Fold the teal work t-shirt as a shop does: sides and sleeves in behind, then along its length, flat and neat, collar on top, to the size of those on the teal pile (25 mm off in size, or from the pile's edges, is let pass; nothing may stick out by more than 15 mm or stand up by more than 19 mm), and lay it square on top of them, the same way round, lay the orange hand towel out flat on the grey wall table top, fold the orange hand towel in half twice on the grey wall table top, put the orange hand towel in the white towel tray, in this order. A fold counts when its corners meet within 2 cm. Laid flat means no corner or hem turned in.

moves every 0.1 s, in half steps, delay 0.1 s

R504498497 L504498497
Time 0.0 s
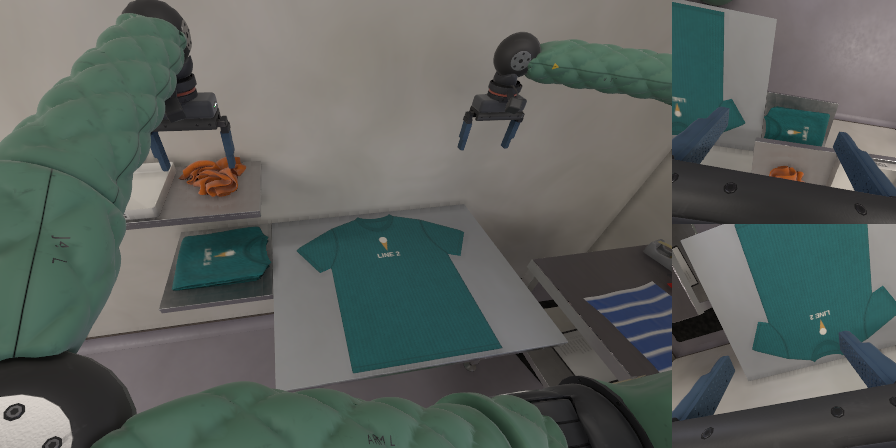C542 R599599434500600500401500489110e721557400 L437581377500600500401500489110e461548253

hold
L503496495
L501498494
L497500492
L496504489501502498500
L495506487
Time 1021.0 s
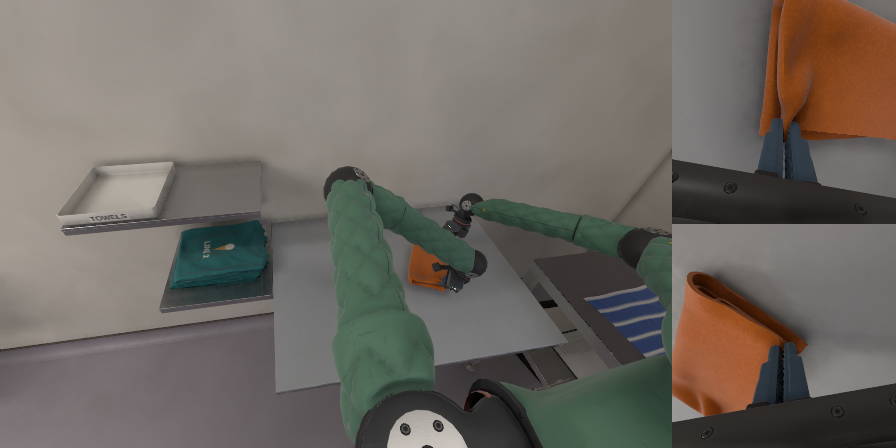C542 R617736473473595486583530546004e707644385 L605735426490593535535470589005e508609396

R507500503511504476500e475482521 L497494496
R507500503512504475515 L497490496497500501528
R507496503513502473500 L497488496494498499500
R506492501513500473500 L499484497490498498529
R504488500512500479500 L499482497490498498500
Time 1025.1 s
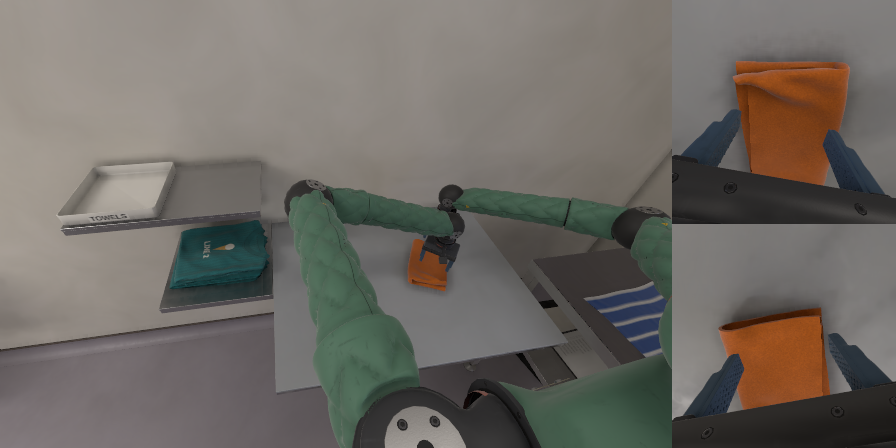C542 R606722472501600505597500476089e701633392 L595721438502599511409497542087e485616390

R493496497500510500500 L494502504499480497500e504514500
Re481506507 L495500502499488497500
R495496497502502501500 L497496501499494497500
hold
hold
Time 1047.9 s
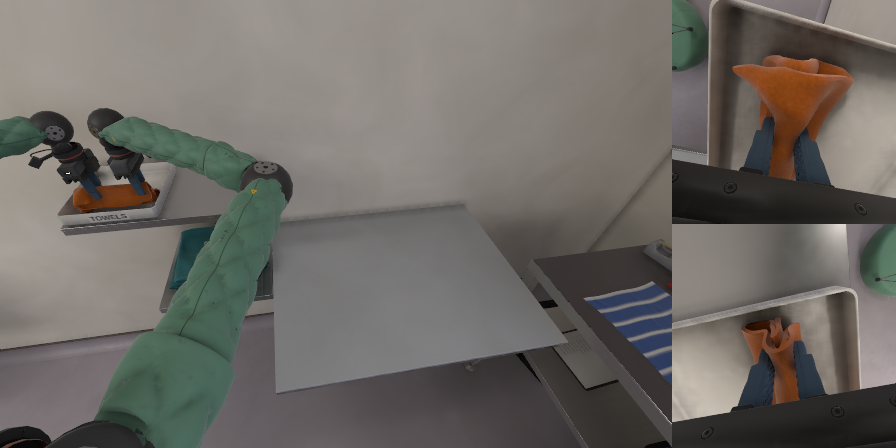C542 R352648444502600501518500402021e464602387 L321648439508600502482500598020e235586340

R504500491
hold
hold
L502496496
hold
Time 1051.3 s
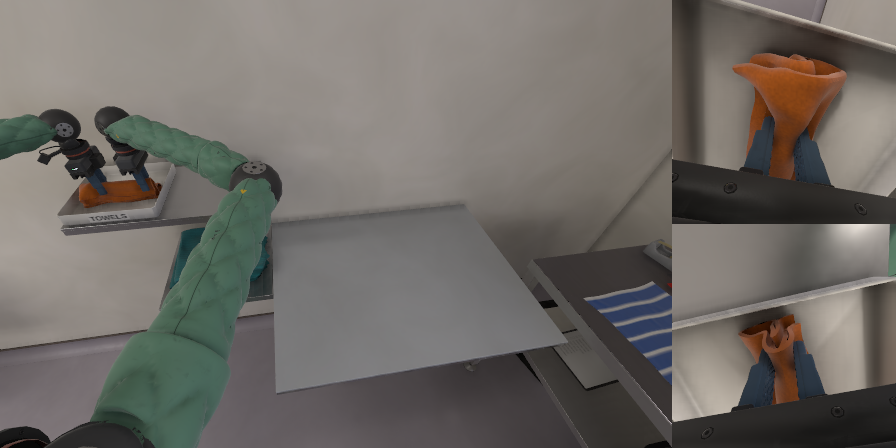C542 R349650455502600500518500402021e457602388 L319650450508600501482500598020e241588345

R499506511 L498506510
R500506509 L499508511502500501504
R502508510 L499508511e524512520
R502508510 L500510509e524510520
R503508508 L500510509
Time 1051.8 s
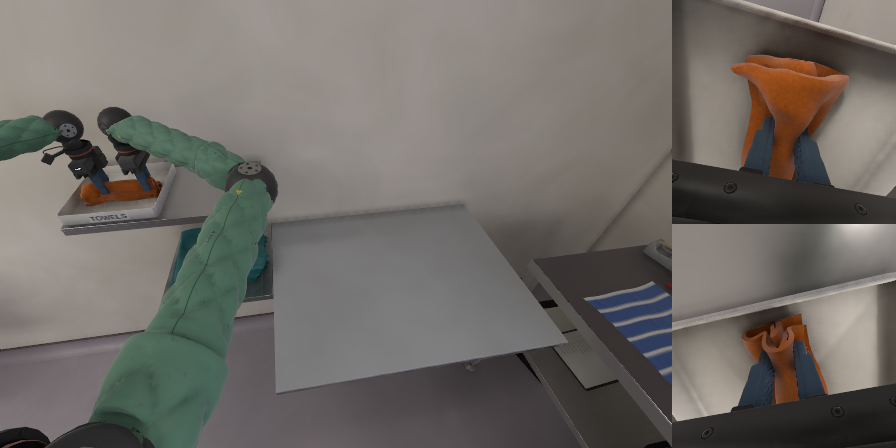C542 R349652458502600500518500402021e454603388 L319652453508600501482500598020e242588346

R504508506 L499510506
R504508506 L500510504
R503506504
hold
hold
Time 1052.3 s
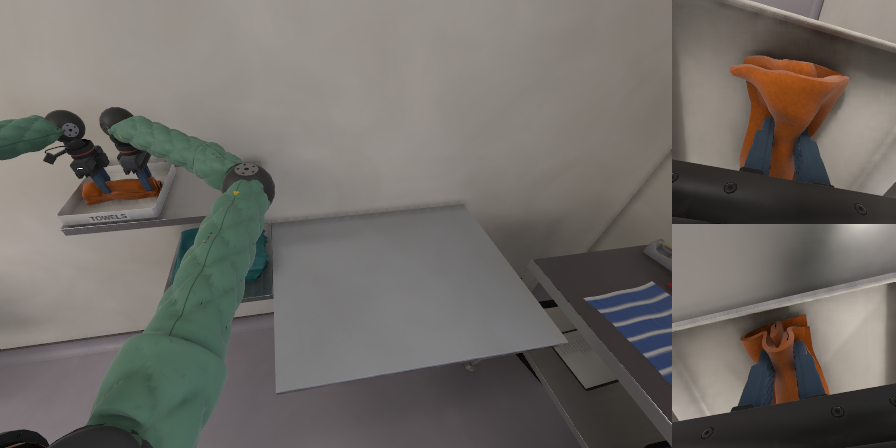C542 R348653459502600500518500402021e453603388 L319652454508600501482500598020e243589347

hold
R504504500 L500504500
R504500500500500500510 L500502500501502503510
R503500499500500500504 L501502498501502503504
L499502497502500501506
R503500495503500499497
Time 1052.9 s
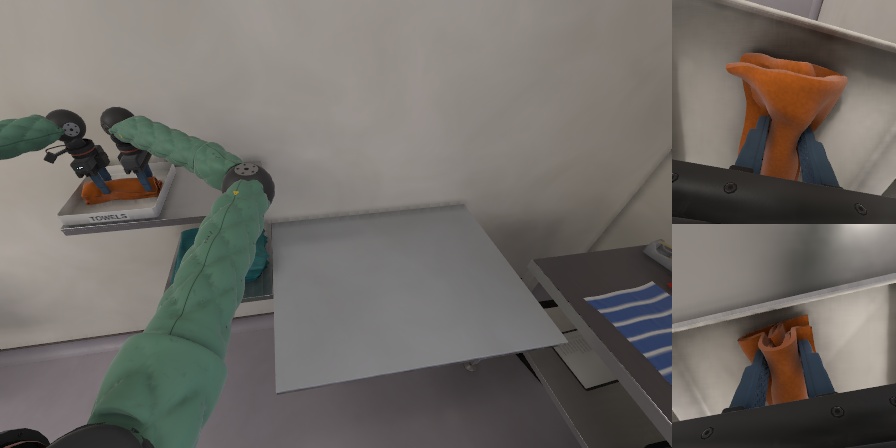C542 R348653460502600499518499402026e453603388 L318652455508600501482500598029e243588347

hold
R504498495 L503500495499500502497
hold
L504502497500502500496
hold
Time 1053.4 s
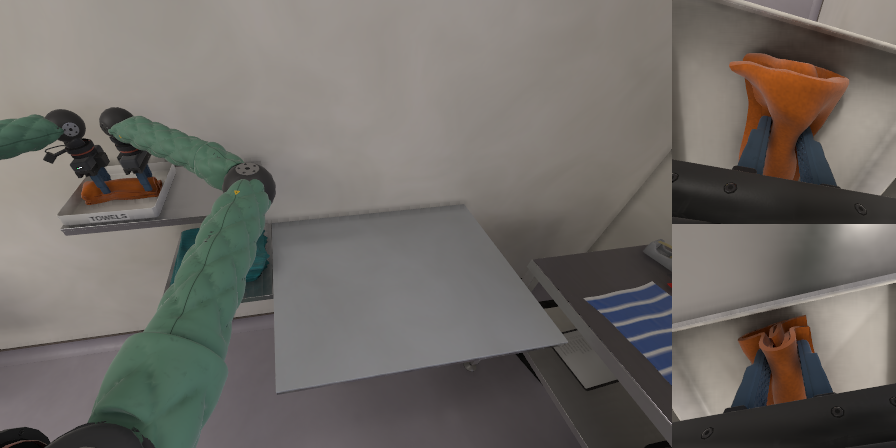C542 R349653460502600501518500402029e454603388 L318652454508600501483500598026e243588347

hold
R502500496500500500503 L502502496499500502505
hold
R504500497
L502502496502500501500
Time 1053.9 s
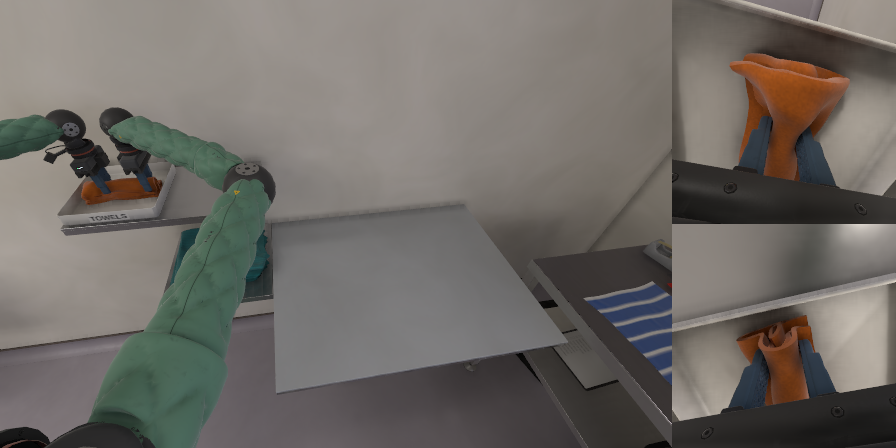C542 R349653460502600501518500402032e454603388 L318652454508600501483500599032e243588347

R504498497500500500504 L502502496502500501504
R502498496
R502498496500500500504 L502500496500500500504
hold
R503498499500500500504 L504500497500500500504
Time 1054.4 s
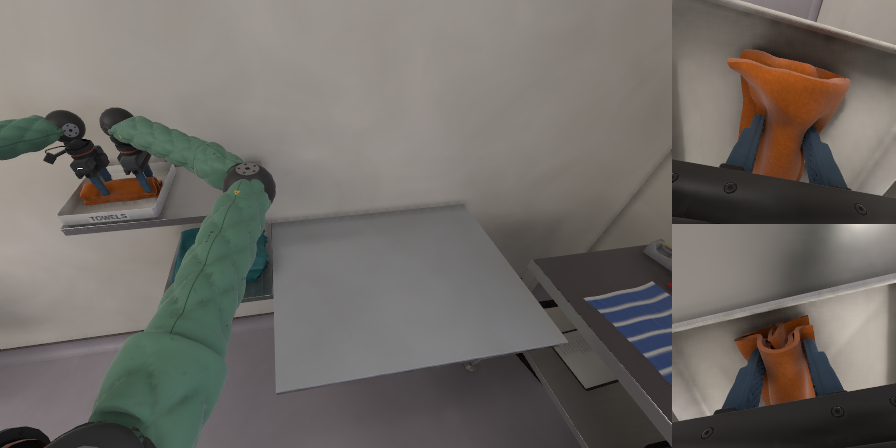C542 R349653460502600500518500402041e454603388 L318653454508600502482500598040e243588347

hold
R502498496500500500504 L504498497499500502504
hold
R504498497500500500504 L502498496500500500504
L502498496
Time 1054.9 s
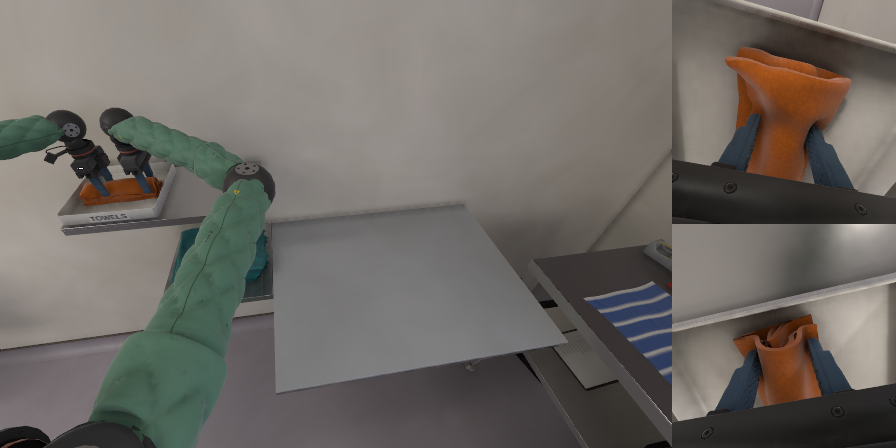C542 R349653460502600500518500402053e454603388 L318653454508600501482500598052e243588347

R502496496502500501504 L502498496502500501504
R502496496
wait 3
R504498497
R505498498 L505498498
hold
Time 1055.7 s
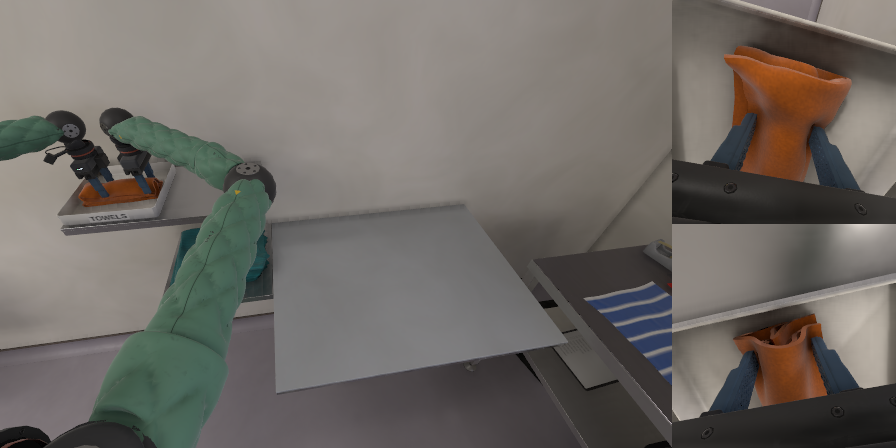C542 R349653460502600501518500402057e454603388 L318653454507600502482500598056e243588347

hold
hold
R504500497 L504500497
R504502497 L504502497
R504502497
L503500499
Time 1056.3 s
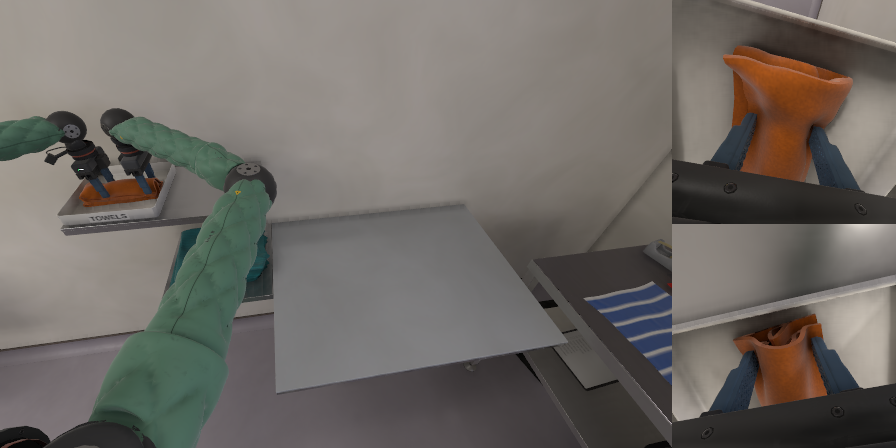C542 R349654460502600501518500402057e455603388 L319653454507600502482500598056e243589347

hold
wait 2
R503502499 L502502496500500500500
R503504499 L502504496
hold
hold
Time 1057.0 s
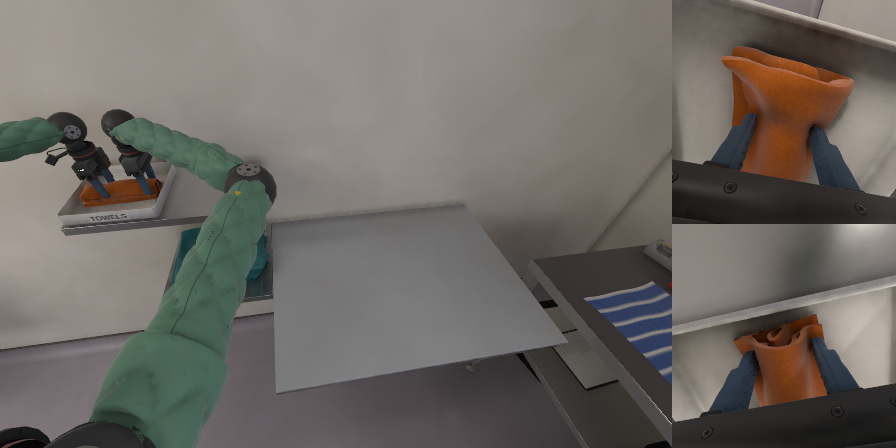C542 R349654460502600501517500402057e454604388 L319654454508600501482500598056e243589347

hold
R504500497
R504502497500500500503 L503502499500500500504
hold
R504500497500500500507 L504500497500500500505
hold
R502498496500500500503 L502500496502500501504
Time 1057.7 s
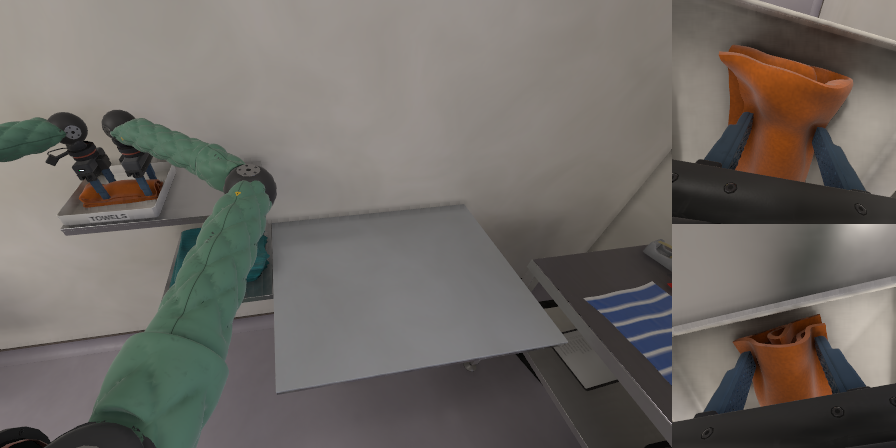C542 R349655460502600500517500402064e454604388 L319654454508600501482500598063e243589347

hold
R502498496500500500504 L502498496500500500503
hold
R502498496500500500503 L502500496500500500504
hold
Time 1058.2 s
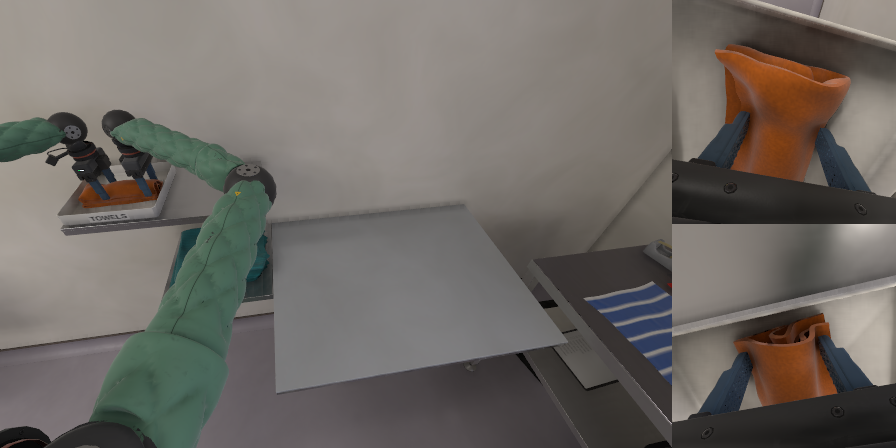C542 R349655460502600500517500401073e454604388 L319654454508600501482500598073e243590347

R504498497500500500504 L503498499502500501504
hold
R504498497502500501504 L504498497502500501503
hold
hold
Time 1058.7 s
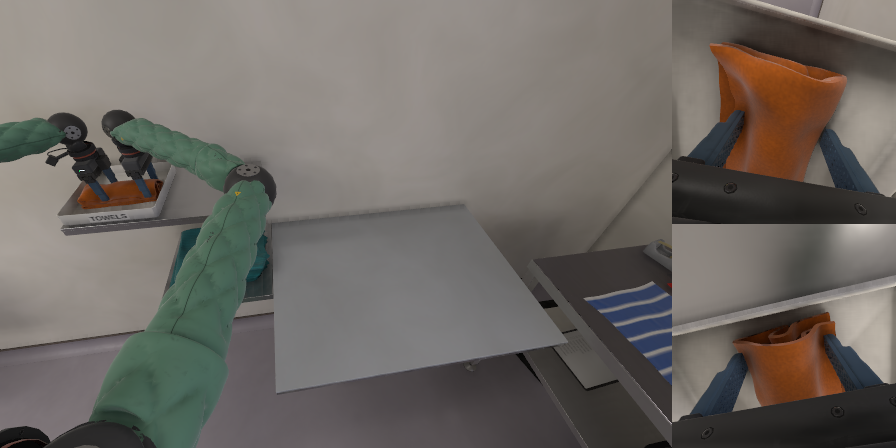C542 R349655460502600500517500402081e454604388 L319654454508600501482500598080e243589347

hold
R502500496
R502500496500500500503 L502500496500500500504
hold
R503498495500500500504 L503500495500500500504
R503498493 L503498493
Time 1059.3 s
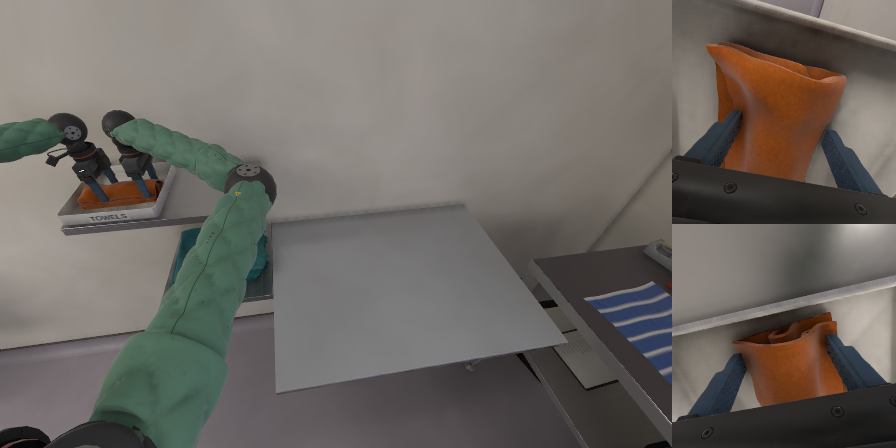C542 R349655459502600500517500401088e454604388 L319655454508600501482500598088e243590347

R503498493502500501504 L503498493502500501504
R503498493 L503498493
R503498493500500500504 L503498493502500501504
R503500493 L503498493
R503500493500500500504 L503498493500500500504
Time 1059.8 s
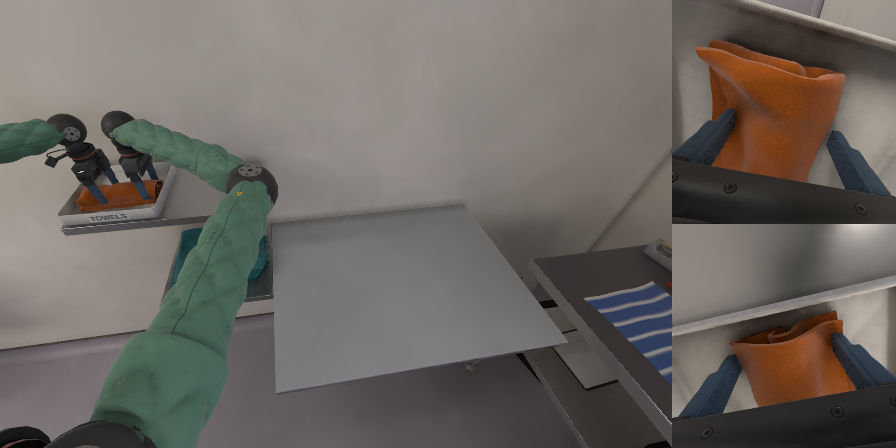C542 R349655458502600500517500401095e455604388 L319655453508600501482500598095e242590346

R503498493
R503498493502500501504 L505498494502500501504
R503498493 L503498493
R503498493500500500504 L503498493502500501504
R503498493 L503498493
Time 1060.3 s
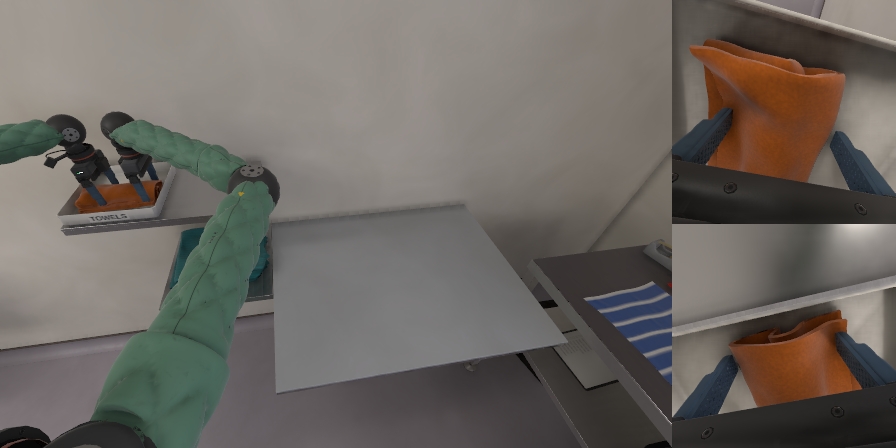C542 R350655457502600500517500401107e456604388 L319655452508600501482500598106e242590346

R503500493502500501503 L503500493500500500504
R503500493 L503500493
R503498493 L505498494e515504511
hold
hold
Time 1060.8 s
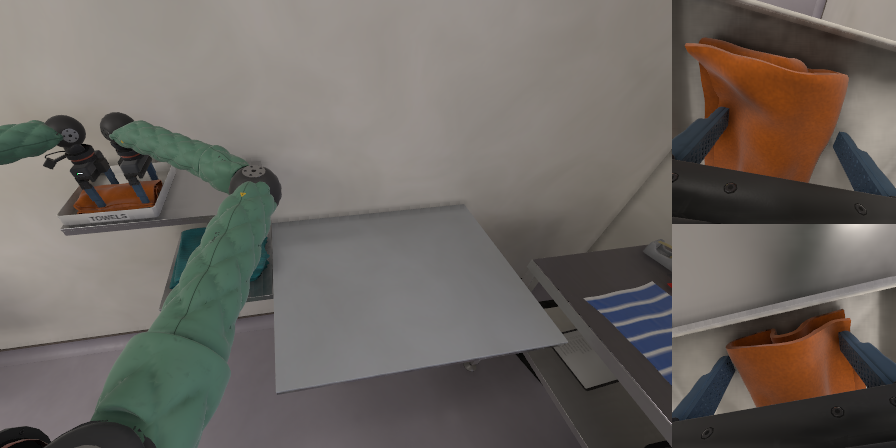C542 R350655456502600500517500401110e457604388 L319654451508600501482501598110e241589346

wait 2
R502496496 L504496497
R502492496 L504492497
R502486496 L504488497
R502482496500500500497 L502484496502500501496
R502476496 L502478496
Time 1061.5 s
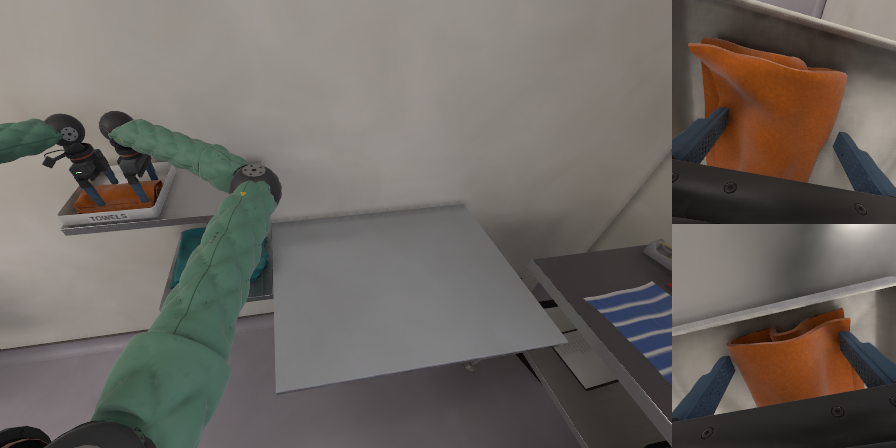C542 R350653456502600500517500401110e457603388 L319653451508600501482500598110e241588345

R503474495500500500494 L502474496500500500494
R503472493500500500494 L501472494500500500494
R504476491500500500494 L501474489
R505482489500500500494 L501482489500500500494
R505490489500500500494 L501490489
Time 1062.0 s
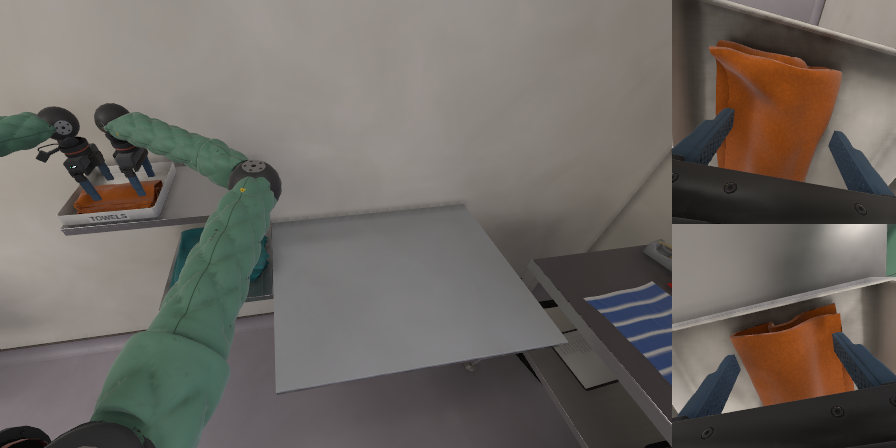C542 R350648454502600500517500401095e458601388 L319648449508600501482500598094e240586344

R504496491500500500494 L501494489500500500494
R502496490500500500494 L502494487
R503496488500500500494 L502494487500500500494
R505496489502500501494 L501496489
R504498491502500501494 L500496491500500500494
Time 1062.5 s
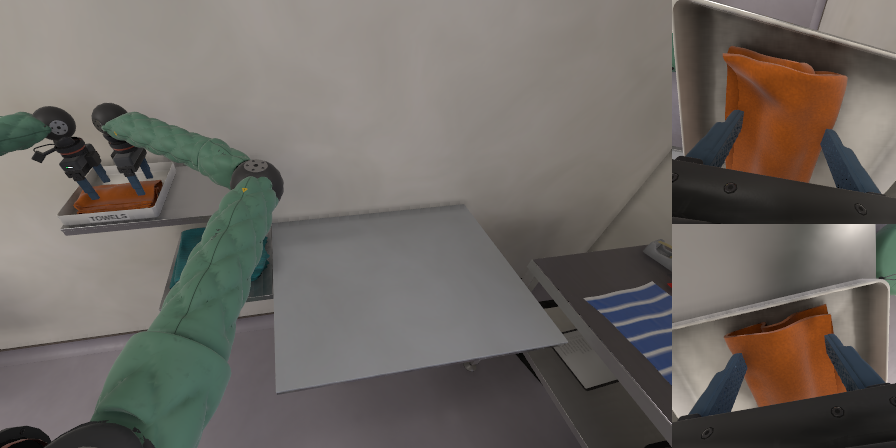C542 R350647452502600501517500401080e459601388 L318647447508600501482500598082e238586343

R505496494500500500493 L502496492
L503496495502500501497
hold
R502498496
hold
hold
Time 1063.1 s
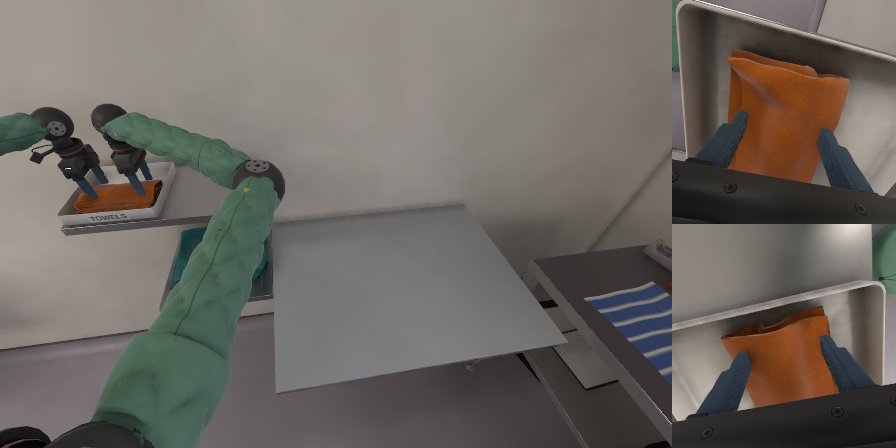C542 R350647452502600500517500401073e460601388 L318647446508600502482499598073e238586342

hold
L504496497
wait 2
R503498499
R503502499 L504500497
R501504498 L503504499
R501506498499500502503 L503506499500500500503
R503508499 L503506499e518508517
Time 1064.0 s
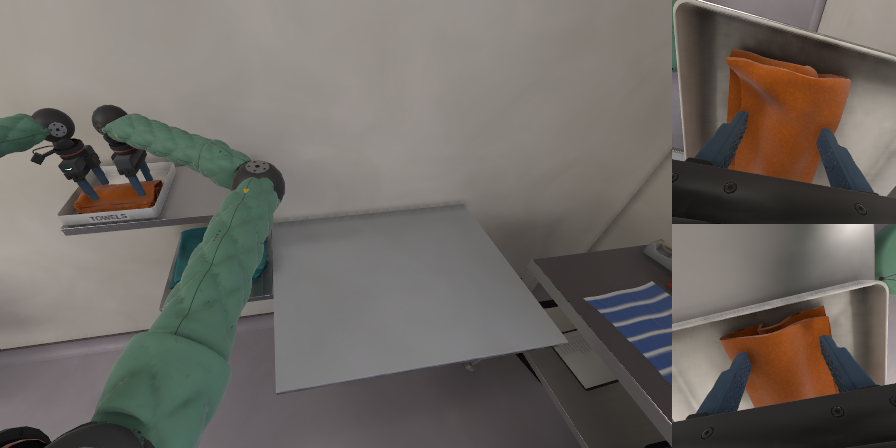C542 R350648452502600500517500401076e459602388 L318648446508600502482500598073e238587342

R504510500 L503508499
R504510497 L503510499
R504512497 L504514497
R503512499 L504512497
R503512499 L503510499
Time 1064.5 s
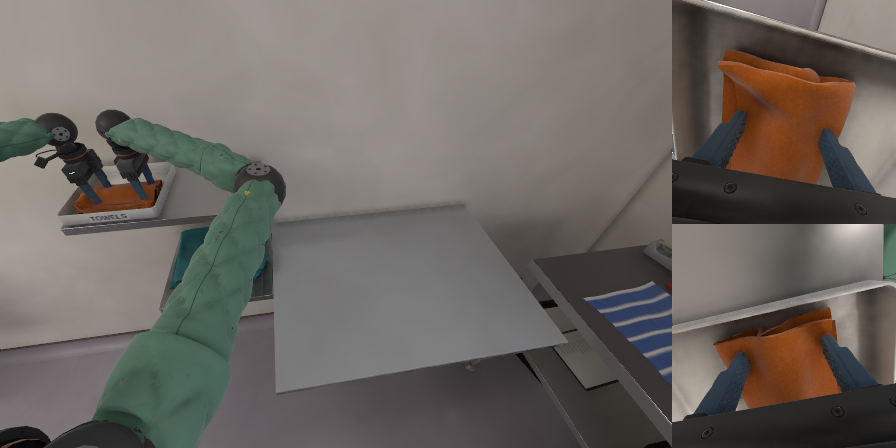C542 R350652452502600500517500401076e460603388 L318652447508600502482500598076e238588343

R502510496 L501508498
R502508496 L502508496
R502506496 L504506497
R502506496 L504504497
hold
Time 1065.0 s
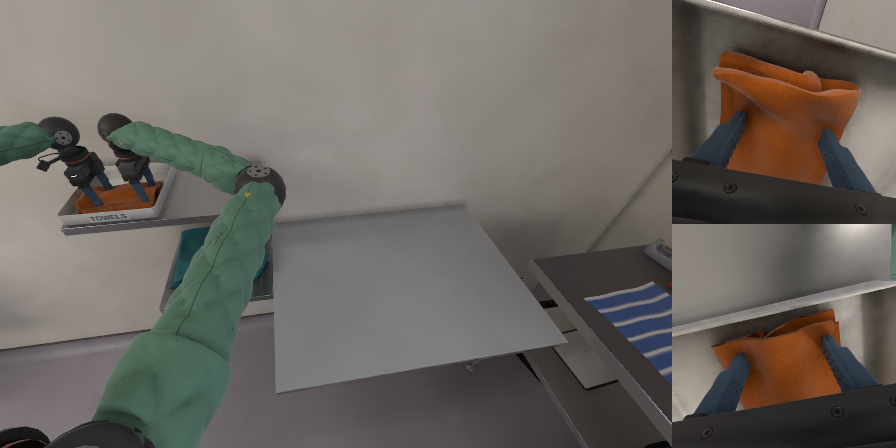C542 R350654452502600500517500401076e460604388 L318654447508600502482499598076e238589343

hold
hold
R503502499500500500505 L503502499497500501505
R502502501500500500508 L502500501497500501508
R501502503 L501500503500500500500
R501502503498500499504 L501500503500500500504
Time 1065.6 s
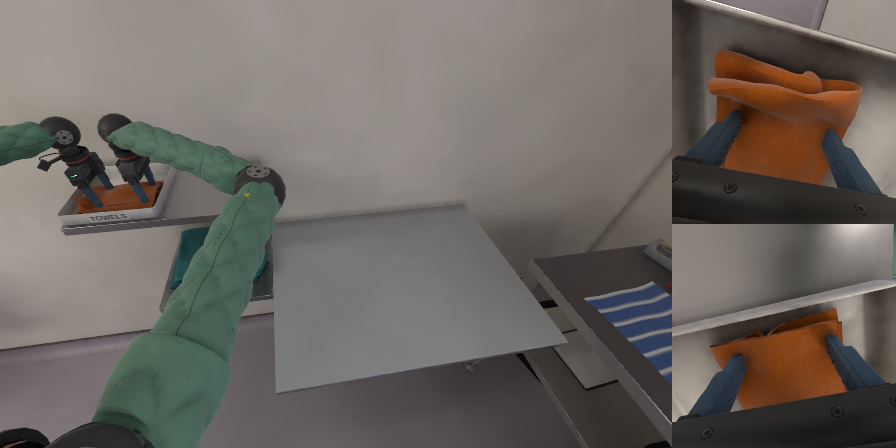C542 R350654453502600501517501401083e459604388 L318654447508600501482500598084e239589343

L501500503
R502502501 L501500503
L502500501
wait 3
R503498499 L503496499
R503492499 L503490499
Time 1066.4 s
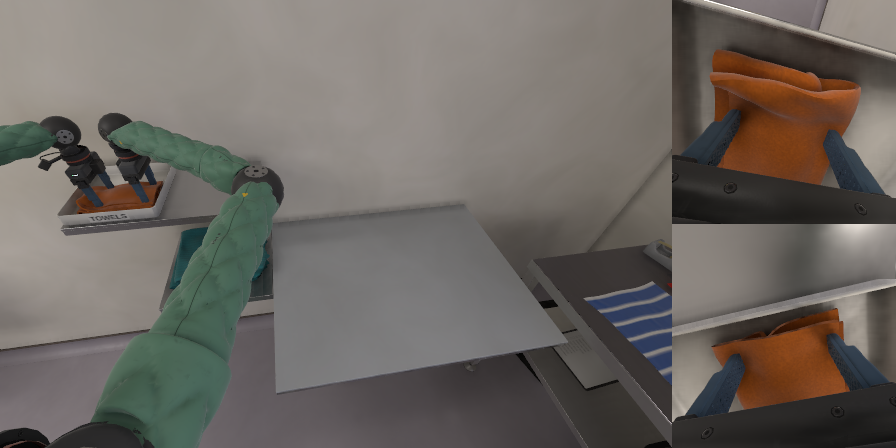C542 R350654454502600500517500401087e458604388 L318654448508600501482500598087e239589344

R502486496 L503484499
R502480496 L504478497
R503472495 L503472495
R503466493 L503466493e515494511
R504462491 L503464493e516490512
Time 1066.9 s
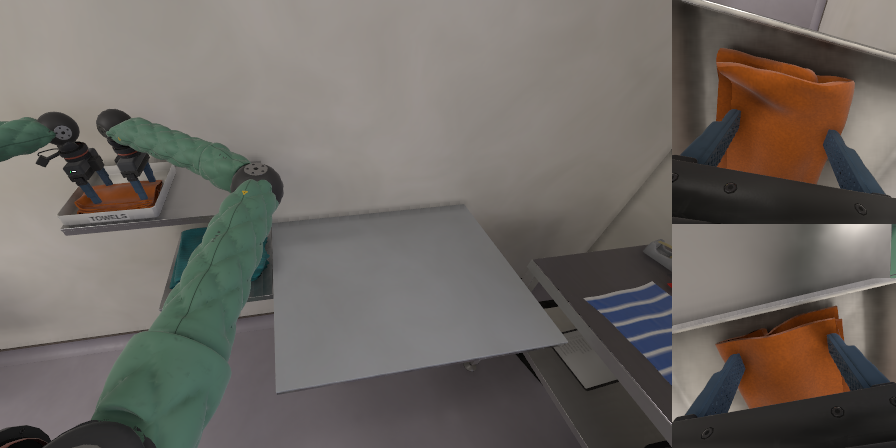C542 R350650454502600500517500401088e459602388 L318650448508600501482500598087e239587343

R504464491 L504464491e515494511
R504466491 L504466491e515496511
R503468493 L504468491
R503472493 L503470493
R503474493 L503474493
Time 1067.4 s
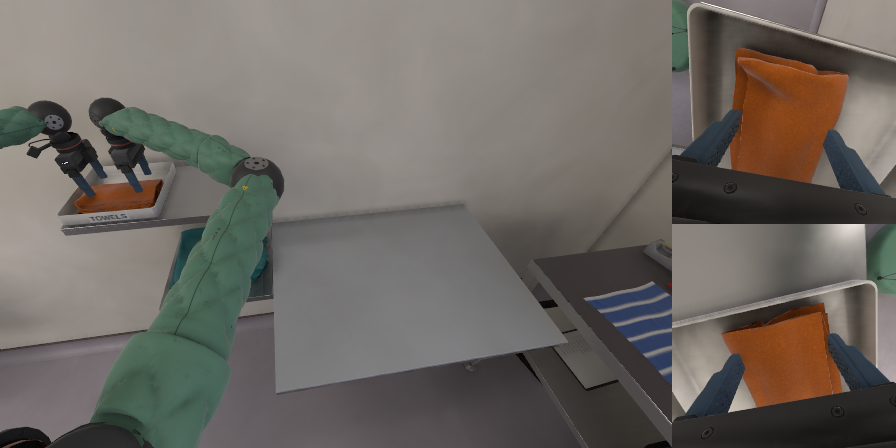C542 R350642452502600500517500401087e459598388 L318642446508600501482500598087e238583342

R503480493 L503480493
R503484495 L503484495
hold
L504496497
hold
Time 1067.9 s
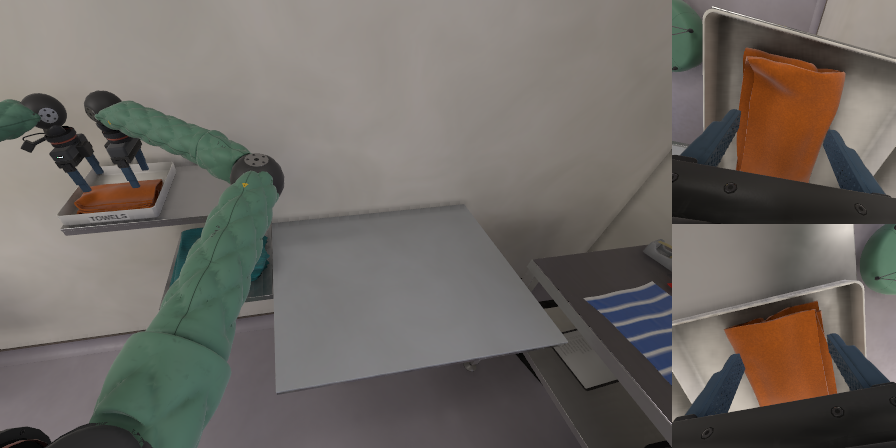C542 R350639451502600500517500401087e459597388 L318638446508600501482500598087e238582342

hold
L501496494502500501495
L499498493
L496498489502500501494
L493500488502500501500
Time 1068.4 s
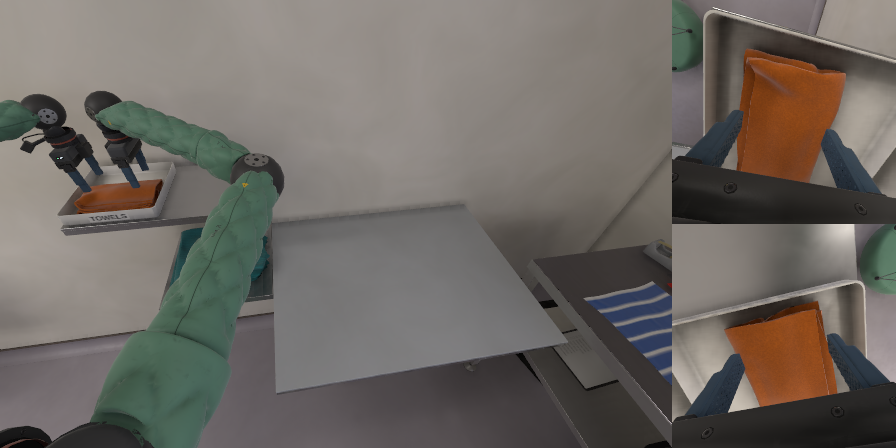C542 R350639451502600500517500401087e459597388 L318639445507600502483499598076e237582341

L491502487504500500494
L492504485
L492504485504500502494
L493504486504500502500
L495506487504500500494
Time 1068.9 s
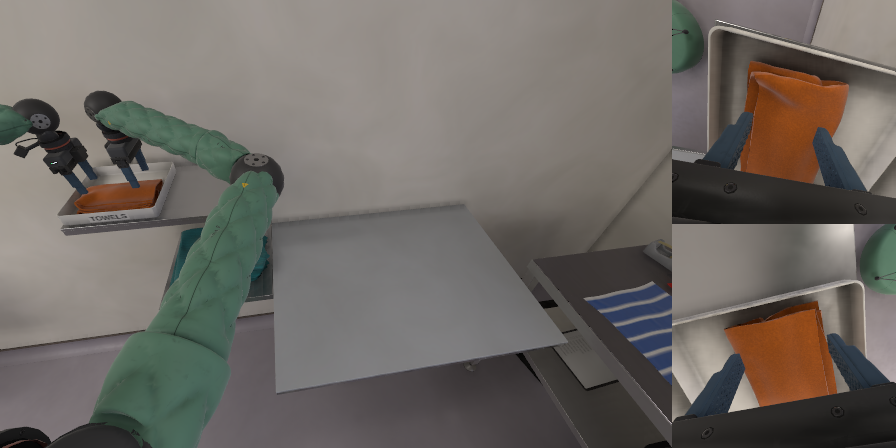C542 R350639451502600500517500401087e459597388 L315640442507600505482496598064e233583337

L495508487
L495512487504500502494e501510503
L495518487e501510503
L494522488502500501494
L494524493
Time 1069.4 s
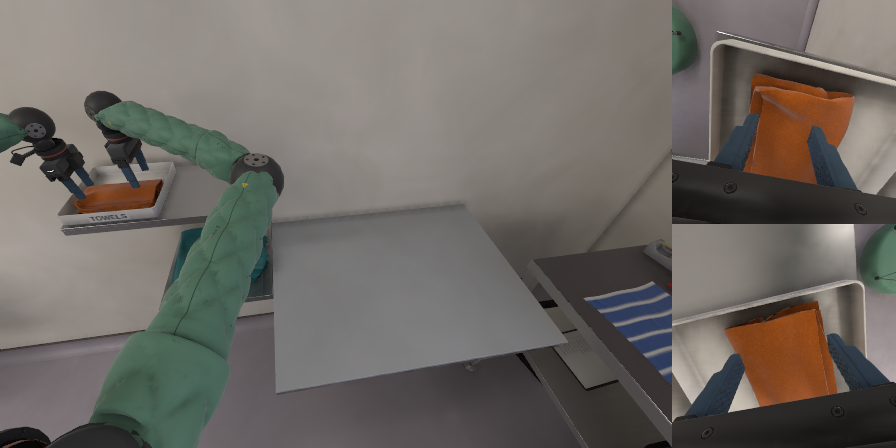C542 R350639451502600500517500401087e460597388 L313644439506599508483493598046e230584334

L496522494502500501494
L497516496
L500512496500500500494
L502508496
L502508496500500500494
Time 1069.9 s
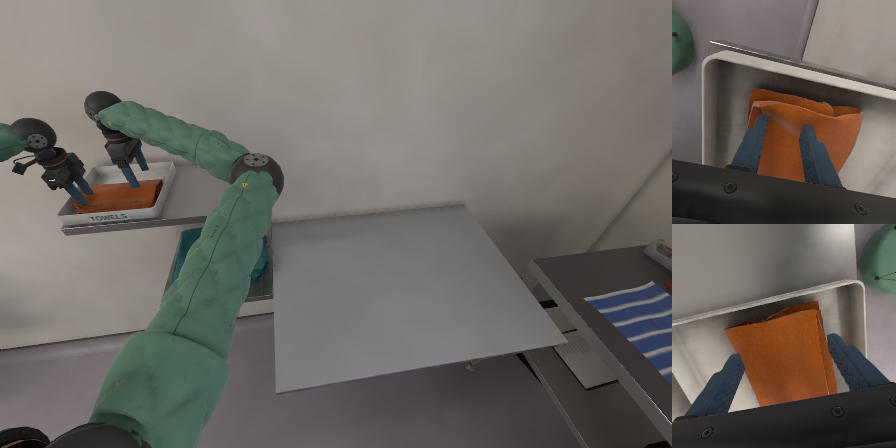C542 R350639451502600500517500401087e460597388 L311650438506599508483493598034e229587334

L499508497
L499510497500500500494
L499508497
L500506496500500500494
L502504496
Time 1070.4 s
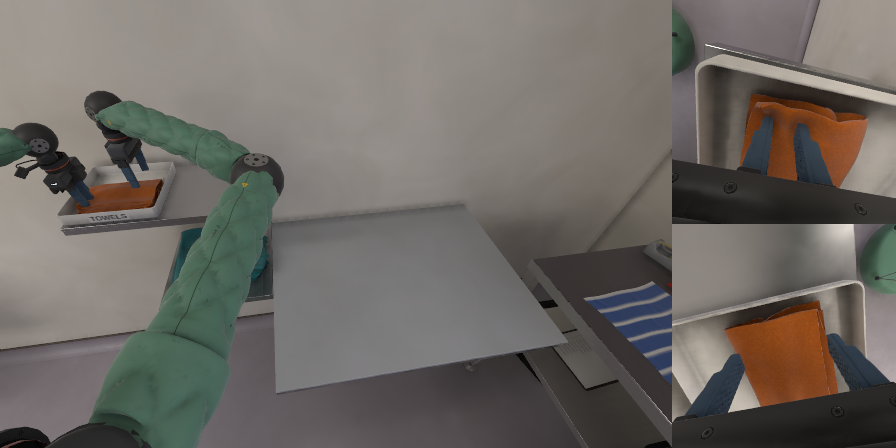C542 R350639451502600500517500401087e459597388 L311653438506599508483493598017e228588333

L502504496
hold
L504502497
hold
hold
hold
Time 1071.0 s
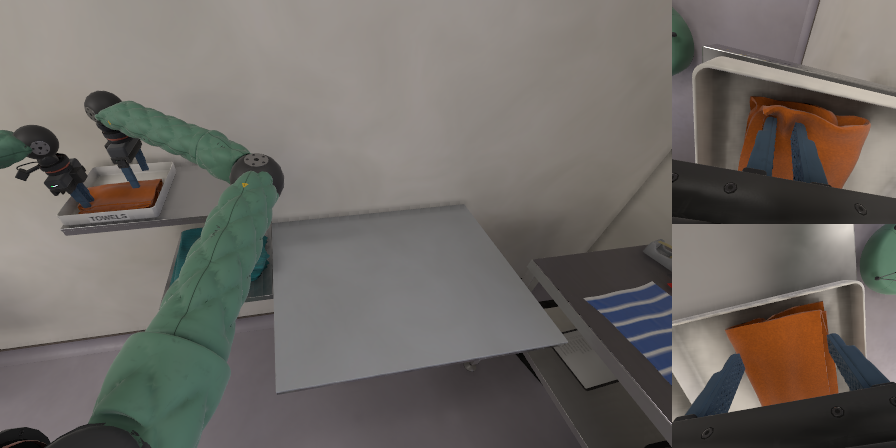C542 R350639451502600500517500401087e459597388 L311654438506599508483493598017e228589333

L503500499504500502500
L503500499506500501504
hold
L502500501502500501508
L501500503
L501500503502500501504
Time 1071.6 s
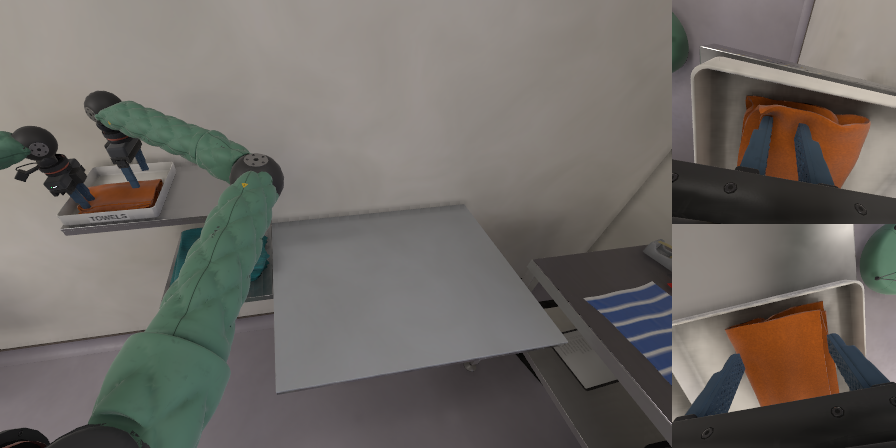C542 R350639451502600500517500401087e459597388 L311654439506599511483490598025e228589333

L501500503500500500500e515504516
L501500503500500500505
L500498504500500500500
L501500503500500500504
L503500504
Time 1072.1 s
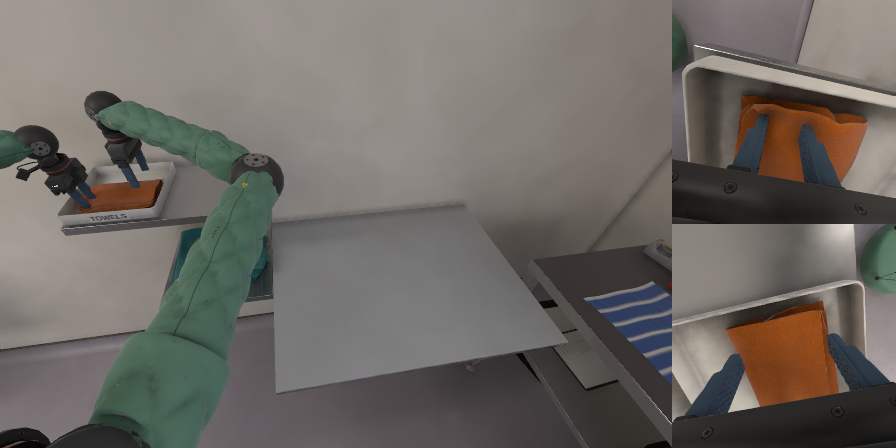C542 R350639451502600500517500401087e459597388 L310654440506599511483490598036e228588334

L503500504500500500505
hold
L502500501500500500505
L501498503
L503500504497500501505
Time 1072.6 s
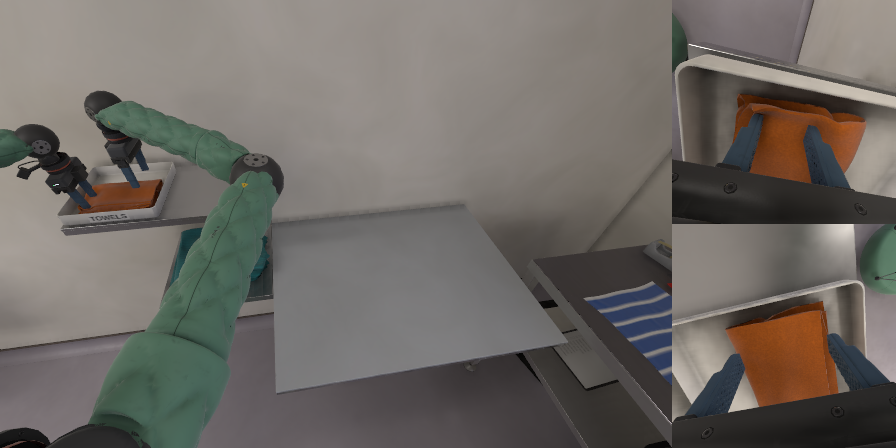C542 R350639451502600500517500401087e459597388 L310654441506599511483491598044e229588334

L503500504
L503500504
hold
hold
hold
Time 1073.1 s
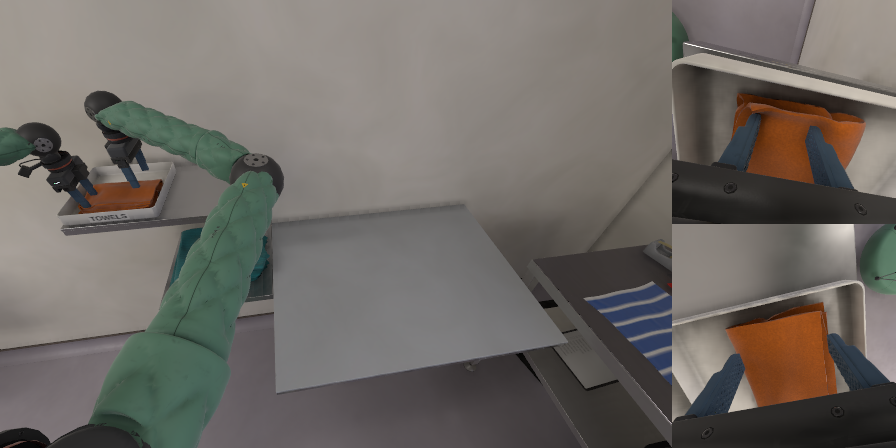C542 R350639451502600500517500401087e459597388 L310654442506599509483492598048e230588335

L502500501500500500505
L503500504500500500509
L503500504
L503500504500500500505
hold
L503500504500500500505
